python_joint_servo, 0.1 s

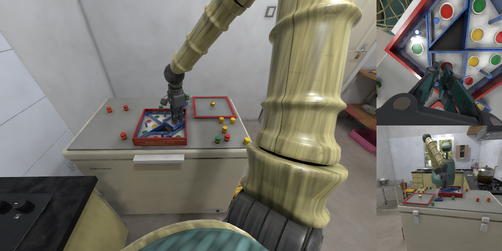R joints 162 26 -8 120 -33 -42 -67, 590 -418 938, -1 0 -100, 97 -23 -1, 11. Torso joints 528. Base. Head -43 40. Camera 112 -58 1386, 57 -52 -64, -68 -74 0
arm.servo_j([2.826, 0.456, -0.140, 2.093, -0.582, -0.739, -1.175])
arm.gripper.move(0.011)
torso.move(0.528)
base.move(0.000, 0.000, 0.000)
head.move(-0.742, 0.696)

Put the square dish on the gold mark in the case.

arm.servo_j([2.809, 0.457, -0.145, 2.098, -0.590, -0.714, -1.170])
arm.gripper.move(0.000)
